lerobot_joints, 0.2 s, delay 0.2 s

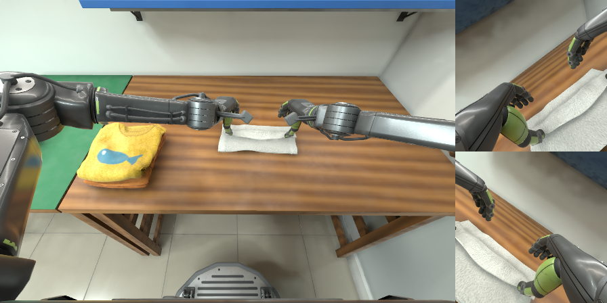R joints 91 55 -107 109 -148 41 -99, 567 -190 41, 26 17 -95, 95 12 28, 61, tips 15 9 125, 21 84 125, 4 84 125, -13 85 122, -28 87 109. L joints 93 22 -110 96 33 -48 93, 578 -18 40, 23 -21 -95, -93 24 -27, 61, tips 15 -9 124, 21 -85 126, 4 -85 125, -12 -84 122, -28 -87 109. Torso joints 306. Base. Head 0 52. Camera 99 -1 488, 62 0 -78, 0 -100 0
{"right_j1.pos": 90.6, "right_j2.pos": 54.7, "right_j3.pos": -107.5, "right_j4.pos": 108.6, "right_j5.pos": -147.9, "right_j6.pos": 40.5, "right_j7.pos": -99.4, "right_grip.pos": 63, "right_thumb_x.pos": 14.8, "right_thumb_y.pos": 8.8, "right_thumb_z.pos": 124.6, "right_index_x.pos": 20.9, "right_index_y.pos": 84.3, "right_index_z.pos": 125.3, "right_middle_x.pos": 4.1, "right_middle_y.pos": 84.4, "right_middle_z.pos": 125.1, "right_ring_x.pos": -12.7, "right_ring_y.pos": 84.9, "right_ring_z.pos": 121.7, "right_little_x.pos": -27.6, "right_little_y.pos": 87.1, "right_little_z.pos": 109.4, "left_j1.pos": 92.7, "left_j2.pos": 22.3, "left_j3.pos": -109.9, "left_j4.pos": 96.3, "left_j5.pos": 32.8, "left_j6.pos": -47.6, "left_j7.pos": 92.8, "left_grip.pos": 63, "left_thumb_x.pos": 15.4, "left_thumb_y.pos": -9.1, "left_thumb_z.pos": 124.1, "left_index_x.pos": 20.8, "left_index_y.pos": -84.8, "left_index_z.pos": 125.7, "left_middle_x.pos": 3.9, "left_middle_y.pos": -84.7, "left_middle_z.pos": 124.7, "left_ring_x.pos": -12.2, "left_ring_y.pos": -84.4, "left_ring_z.pos": 121.8, "left_little_x.pos": -27.8, "left_little_y.pos": -86.8, "left_little_z.pos": 108.8, "t1.pos": 306.0, "forward.pos": 0.0, "left.pos": 0.0, "turn_left.pos": 0.0, "pan.pos": -0.1, "tilt.pos": 51.5}

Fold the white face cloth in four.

{"right_j1.pos": 91.8, "right_j2.pos": 51.2, "right_j3.pos": -108.7, "right_j4.pos": 101.6, "right_j5.pos": -144.4, "right_j6.pos": 36.9, "right_j7.pos": -101.8, "right_grip.pos": 63, "right_thumb_x.pos": 15.1, "right_thumb_y.pos": 8.6, "right_thumb_z.pos": 124.2, "right_index_x.pos": 20.9, "right_index_y.pos": 84.2, "right_index_z.pos": 125.3, "right_middle_x.pos": 4.1, "right_middle_y.pos": 84.3, "right_middle_z.pos": 125.0, "right_ring_x.pos": -12.1, "right_ring_y.pos": 85.3, "right_ring_z.pos": 121.6, "right_little_x.pos": -27.6, "right_little_y.pos": 87.3, "right_little_z.pos": 109.4, "left_j1.pos": 93.8, "left_j2.pos": 19.6, "left_j3.pos": -111.6, "left_j4.pos": 89.0, "left_j5.pos": 36.4, "left_j6.pos": -42.6, "left_j7.pos": 90.2, "left_grip.pos": 63, "left_thumb_x.pos": 15.4, "left_thumb_y.pos": -9.2, "left_thumb_z.pos": 124.1, "left_index_x.pos": 21.0, "left_index_y.pos": -85.3, "left_index_z.pos": 125.4, "left_middle_x.pos": 4.0, "left_middle_y.pos": -84.8, "left_middle_z.pos": 124.7, "left_ring_x.pos": -12.2, "left_ring_y.pos": -84.6, "left_ring_z.pos": 121.8, "left_little_x.pos": -27.8, "left_little_y.pos": -86.8, "left_little_z.pos": 108.8, "t1.pos": 305.4, "forward.pos": 0.2, "left.pos": 0.0, "turn_left.pos": 0.0, "pan.pos": 0.1, "tilt.pos": 51.5}
